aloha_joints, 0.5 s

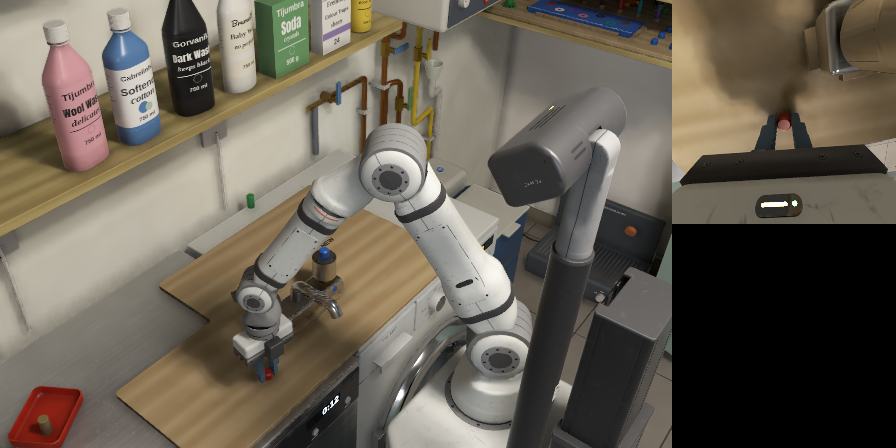R joints -31 25 122 0 33 41, 431 226 31, -1 -1 -100, -16 -99 1, 21. Torso joints 480. Base. Camera -306 886 1147, 51 -61 -61, -77 -64 0
[-0.549, 0.442, 2.131, -0.005, 0.578, 0.711, 0.19, 0.480, 0.000, 0.000, 0.000]

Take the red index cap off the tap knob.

[-0.549, 0.457, 2.132, -0.005, 0.562, 0.711, 0.31, 0.480, 0.000, 0.000, 0.000]
